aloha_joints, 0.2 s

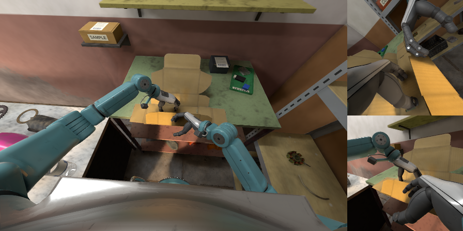R joints 7 16 -30 120 33 -55 40, 389 16 856, -12 74 -66, 99 17 1, 61, tips 15 10 124, 21 84 126, -3 87 125. L joints 53 23 -54 81 69 -64 -39, 514 58 817, 1 -1 -100, -23 97 -1, 59, tips 16 -9 124, 21 -82 126, 5 -84 126. Torso joints 297. Base. Head 4 57. Camera 140 5 1339, 54 4 -84, 7 -100 0
[0.919, 0.398, -0.935, 1.407, 1.211, -1.123, -0.675, 0.61, 0.016, -0.009, 0.124, 0.021, -0.082, 0.126, 0.005, -0.084, 0.126, 0.122, 0.272, -0.520, 2.087, 0.580, -0.959, 0.699, 0.63, 0.015, 0.010, 0.124, 0.021, 0.084, 0.126, -0.003, 0.087, 0.125, 0.297, 0.000, 0.000, 0.000, 0.070, 0.998]

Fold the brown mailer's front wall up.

[0.902, 0.390, -0.942, 1.368, 1.215, -1.107, -0.712, 0.64, 0.016, -0.010, 0.125, 0.022, -0.084, 0.125, 0.005, -0.086, 0.126, 0.009, 0.342, -0.493, 2.139, 0.664, -0.869, 0.671, 0.63, 0.015, 0.009, 0.124, 0.021, 0.084, 0.125, -0.002, 0.088, 0.125, 0.296, 0.000, 0.000, 0.000, 0.070, 0.998]
